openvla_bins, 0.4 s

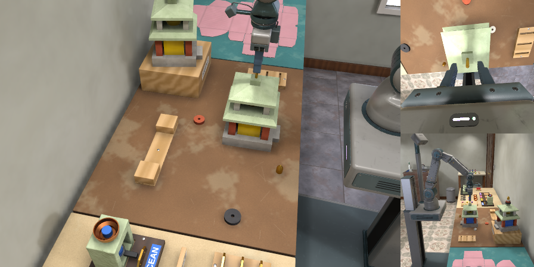R 163 -198 1023, 1 70 72, 22 -70 68, 44. Base. Camera 873, 0 -69 -72

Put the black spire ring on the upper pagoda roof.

117 159 91 128 129 127 163 128 128 128
